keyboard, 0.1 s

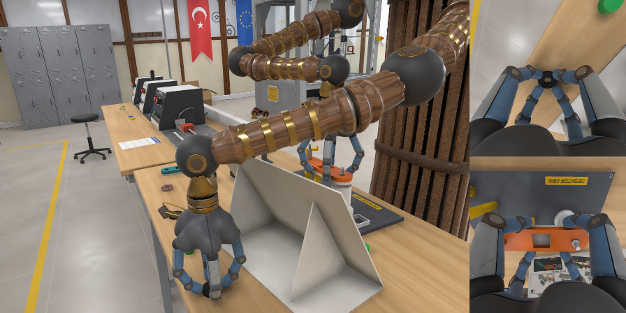R 258 361 882, 0 100 1, -35 1 -94, 90, tips 0 -55 179, 54 -1 179, -1 55 178, -55 0 179. L -76 470 550, 0 100 0, -24 0 97, 37, tips 0 28 179, 29 0 180, 0 -28 180, -28 0 179. Base. Camera 491, -2 33 94, 100 6 0

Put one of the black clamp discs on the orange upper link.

R> z2 middle 0 -1 0 L> x10 thumb 0 -4 -2 index -6 0 -3 middle 0 7 -3 ring 7 0 -3
